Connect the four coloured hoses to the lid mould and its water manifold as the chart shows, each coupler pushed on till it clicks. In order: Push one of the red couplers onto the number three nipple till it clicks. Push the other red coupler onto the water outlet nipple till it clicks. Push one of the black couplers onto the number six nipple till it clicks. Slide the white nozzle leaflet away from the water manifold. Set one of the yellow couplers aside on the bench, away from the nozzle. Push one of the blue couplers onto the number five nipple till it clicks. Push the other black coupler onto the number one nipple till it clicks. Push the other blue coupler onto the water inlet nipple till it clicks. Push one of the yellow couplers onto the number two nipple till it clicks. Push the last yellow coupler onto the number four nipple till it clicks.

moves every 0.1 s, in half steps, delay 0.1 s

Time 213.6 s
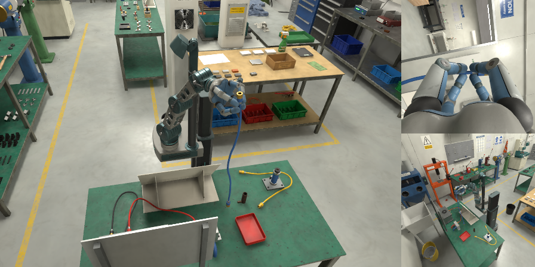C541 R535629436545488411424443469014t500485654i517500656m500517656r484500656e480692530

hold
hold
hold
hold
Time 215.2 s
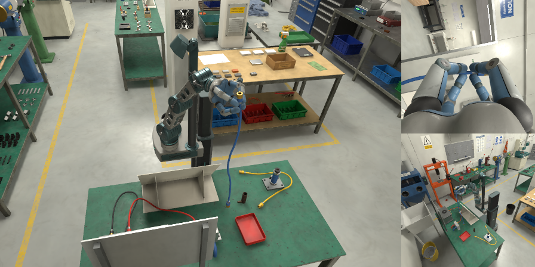C541 R535629436545488411424443469014t500485654i517500656m500517656r484500656e480692530

hold
hold
hold
hold
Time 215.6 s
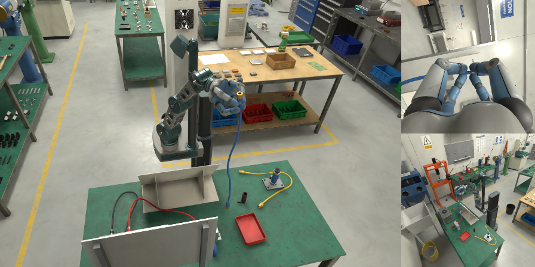C541 R535629436545488411424443469014t500485654i517500656m500517656r483500656e480692530

hold
hold
hold
hold
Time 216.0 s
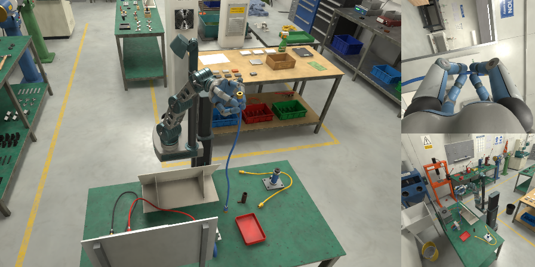C541 R535629436545488411424443469014t500485654i517500656m500517656r483500656e480692530

hold
hold
hold
hold
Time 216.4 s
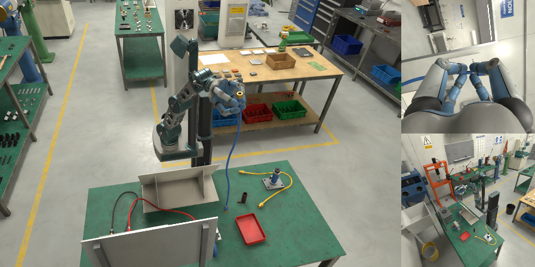C541 R535629436545488411424443469014t500485654i517500656m500517656r483500656e480692530

hold
hold
hold
hold
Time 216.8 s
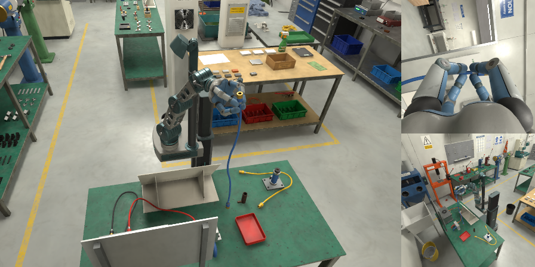C541 R535629436545488411424443469014t500485654i517500656m500517656r483500656e480692530

hold
hold
hold
hold
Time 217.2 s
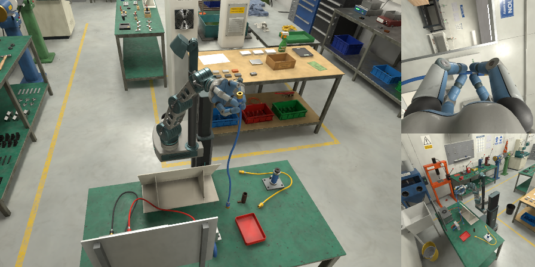C541 R535629436545488411424443469014t500485654i517500656m500517656r483500656e480692530

hold
hold
hold
hold
